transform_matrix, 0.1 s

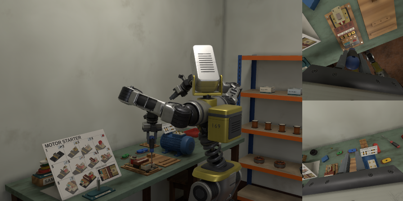R 484 -291 420, 79 0 -62, 0 -100 0, 17. L 408 15 192, 9 -6 -99, -59 -81 0, 32. Base. Camera -831 1449 717, 65 -75 -14, -76 -65 0
right matrix: 0.619 -0.004 0.785 0.484 -0.004 -1.000 -0.001 -0.291 0.785 -0.003 -0.619 0.420; gripper: 0.017
left matrix: 0.805 -0.586 0.092 0.408 -0.583 -0.810 -0.063 0.015 0.111 -0.003 -0.994 0.192; gripper: 0.032
base: 0.000 0.000 0.000

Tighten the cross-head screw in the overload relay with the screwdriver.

left matrix: 0.406 -0.913 0.044 0.407 -0.908 -0.409 -0.093 0.015 0.103 -0.002 -0.995 0.189; gripper: 0.023
